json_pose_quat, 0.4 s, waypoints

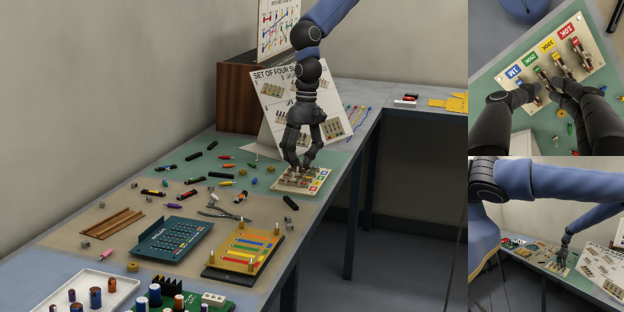R 402 -575 902, 5 9 -99, 94 33 8, 13, tips 0 -19 176, 15 17 178, -15 16 177. Base. Camera 902 998 1465, -18 -93 -32, -98 18 2
{"arm": {"position": [0.402, -0.575, 0.902], "rotation": [0.007, -0.576, -0.816, -0.051], "gripper": 0.013, "thumb": [0.000, -0.019, 0.176], "index": [0.015, 0.017, 0.178], "middle": [-0.015, 0.016, 0.177]}, "base": [0.000, 0.000, 0.000]}

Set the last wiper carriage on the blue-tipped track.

{"arm": {"position": [0.408, -0.583, 0.935], "rotation": [0.008, -0.546, -0.836, -0.049], "gripper": 0.014, "thumb": [0.000, -0.019, 0.177], "middle": [-0.015, 0.017, 0.178]}}
